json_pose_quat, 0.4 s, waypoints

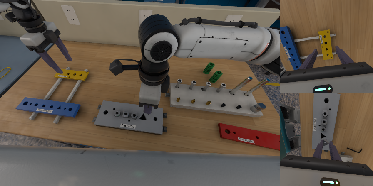R 324 -22 84, 0 -1 -100, 99 -12 0, 26. L 536 388 88, 0 0 -100, 99 -10 0, 80. Camera 141 3 447, 56 2 -83, 4 -100 0
{"right": {"position": [0.324, -0.022, 0.084], "rotation": [0.003, 0.750, 0.662, -0.002], "gripper": 0.026}, "left": {"position": [0.536, 0.388, 0.088], "rotation": [0.000, 0.743, 0.670, 0.000], "gripper": 0.080}}

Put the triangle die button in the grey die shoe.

{"right": {"position": [0.309, -0.006, 0.058], "rotation": [0.000, 0.743, 0.670, 0.001], "gripper": 0.000}, "left": {"rotation": [0.001, 0.743, 0.670, -0.001]}}
